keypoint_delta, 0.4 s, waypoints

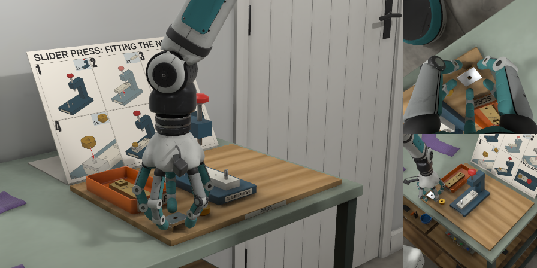R -49 440 1029, 0 100 0, -70 0 71, 59, tips 0 -37 146, 36 -12 147, 23 31 147, -22 30 147, -36 -11 147. Base. Camera 475, 0 28 96, 100 1 0

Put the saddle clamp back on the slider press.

R500504500494500504506500496t500505500i495502500m497496500r503495500l505501500 B500500500
